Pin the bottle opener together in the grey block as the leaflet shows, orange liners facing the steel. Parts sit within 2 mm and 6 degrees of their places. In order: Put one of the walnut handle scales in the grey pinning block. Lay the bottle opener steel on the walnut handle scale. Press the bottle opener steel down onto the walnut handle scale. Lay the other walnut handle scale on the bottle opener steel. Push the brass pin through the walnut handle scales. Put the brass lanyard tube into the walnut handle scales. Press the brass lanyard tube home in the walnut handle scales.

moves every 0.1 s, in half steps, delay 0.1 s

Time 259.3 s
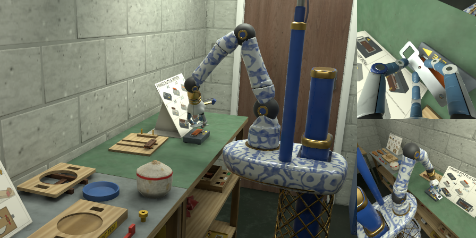C515 R529640745518586548470552420032t500472647i521515648m484508647e571527700

hold
hold
hold
R498500499501494493500
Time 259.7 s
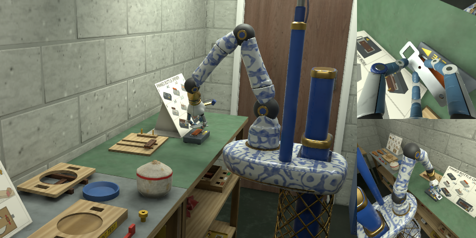C515 R529640745518586548470552420032t500472647i521515648m484508647e571527700

R497502497503486487500
R496502499506484484500
R497502497504484483500
R497502497504484483500
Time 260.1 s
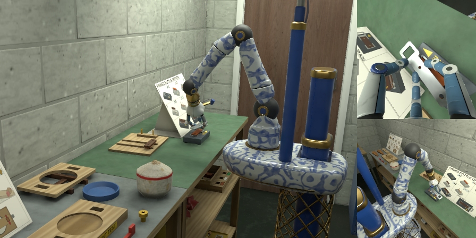C515 R528641745522582553484556419032t500472647i521515648m484508647e567528700

R497502497505486485500
R497500497504492493500
hold
hold
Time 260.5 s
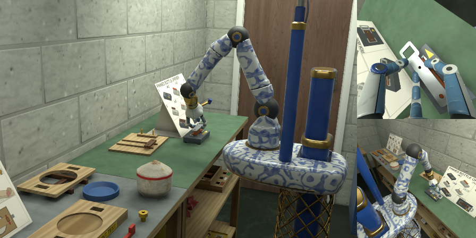C515 R528641744524579556495559419032t500472647i521515648m484508647e565529700

hold
hold
R502504501498500496500
R502510501497500495500
